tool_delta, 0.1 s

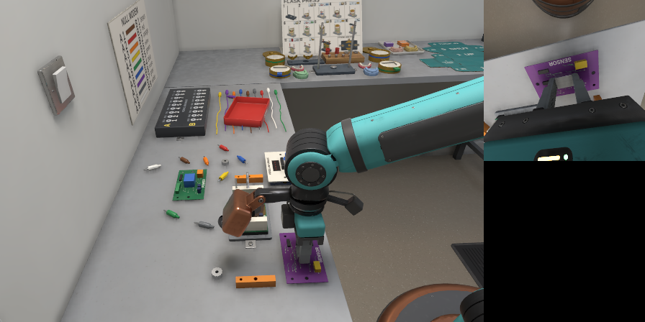R 105 548 482, 0 100 0, 2 0 -100, 31. Base. Camera 1372, -2 56 83, 100 4 0

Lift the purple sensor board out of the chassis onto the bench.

R501500505500500500490 B500500500
